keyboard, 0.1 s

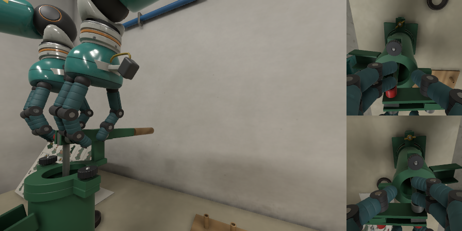R -144 34 222, -15 99 8, -41 1 -91, 18, tips 0 -18 145, 12 17 147, -12 17 146. L -225 35 257, 14 99 -7, 43 1 90, 18, tips 0 18 145, 12 -17 147, -12 -18 147. Base. Head 25 0. Camera 355, 0 0 100, 100 0 0

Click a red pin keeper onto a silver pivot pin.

R> d3 f1 s1 L> a3 w2 x1
